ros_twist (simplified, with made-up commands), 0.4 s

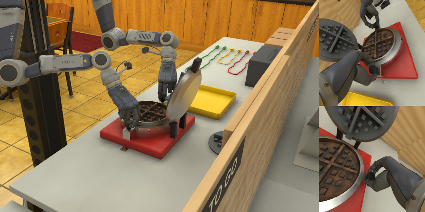R 495 -129 902, -1 0 -100, 98 -19 -1, 22, tips 18 28 124, 24 64 125, 5 67 125, -10 40 60, -21 40 54. L 496 126 901, 0 0 -100, -42 91 0, 23, tips 14 -29 123, 23 -68 125, 5 -67 125, -9 -40 61, -21 -40 55. Base. Camera 1046 -930 1484, -42 78 -47, 87 48 3

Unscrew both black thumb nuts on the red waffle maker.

right_twist: {linear: {x: 0.000, y: -0.001, z: -0.002}, angular: {x: 0.01, y: 0.01, z: 1.78}}
right_gripper: {position: 0.007}
right_thumb: {thumb_x: -0.007, thumb_y: -0.024, thumb_z: 0.011}
right_index: {index_x: 0.003, index_y: 0.015, index_z: 0.005}
right_middle: {middle_x: 0.003, middle_y: 0.012, middle_z: 0.005}
right_ring: {ring_x: 0.000, ring_y: 0.000, ring_z: -0.004}
right_little: {little_x: 0.000, little_y: 0.001, little_z: -0.004}
left_twist: {linear: {x: -0.003, y: -0.002, z: 0.003}, angular: {x: 0.00, y: 0.01, z: 1.79}}
left_gripper: {position: 0.008}
left_thumb: {thumb_x: 0.001, thumb_y: 0.004, thumb_z: 0.004}
left_index: {index_x: 0.000, index_y: 0.000, index_z: 0.000}
left_middle: {middle_x: 0.000, middle_y: 0.000, middle_z: 0.000}
left_ring: {ring_x: -0.002, ring_y: -0.002, ring_z: -0.008}
left_little: {little_x: -0.002, little_y: -0.002, little_z: -0.007}
cmd_vel: {linear: {x: 0.000, y: 0.000}, angular: {z: 0.000}}
